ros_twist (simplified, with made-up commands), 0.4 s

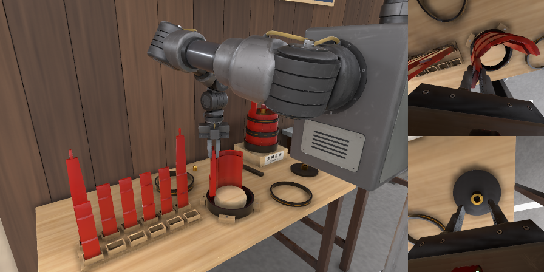R 499 -467 76, -1 0 -100, -1 -100 0, 54. L 522 101 233, 0 0 -100, -51 -86 0, 16. Base. Camera -191 620 631, 78 -52 -35, -56 -83 0

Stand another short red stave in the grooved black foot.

right_twist: {linear: {x: 0.000, y: 0.000, z: 0.000}, angular: {x: 0.00, y: 0.00, z: 0.00}}
right_gripper: {position: 0.054}
left_twist: {linear: {x: 0.003, y: -0.004, z: 0.001}, angular: {x: 0.00, y: 0.01, z: -0.01}}
left_gripper: {position: 0.009}
cmd_vel: {linear: {x: 0.000, y: 0.000}, angular: {z: 0.000}}
